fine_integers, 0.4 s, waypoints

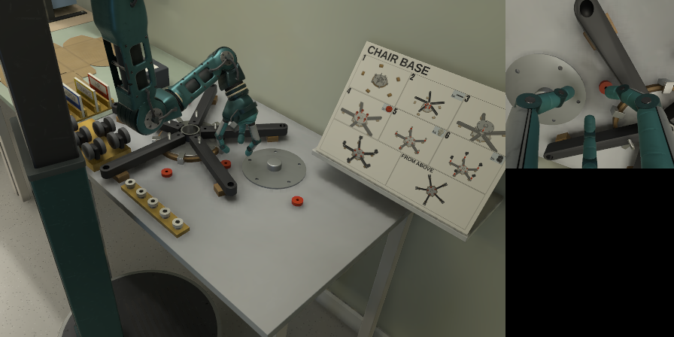R 363 21 866, -2 0 -100, -36 93 1, 52, tips 0 -35 153, 30 17 153, -29 17 152. Base. Camera -169 -935 1640, 41 67 -61, 87 -50 4
36329,2144,86582,5673,-30656,-107,5212,0,-3460,15260,2987,1725,15286,-2943,1699,15210,0,0,0

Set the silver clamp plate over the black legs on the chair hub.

44421,-1295,85810,4585,-31058,-8,5236,0,-3460,15337,3013,1711,15205,-2971,1673,15204,-1,0,0
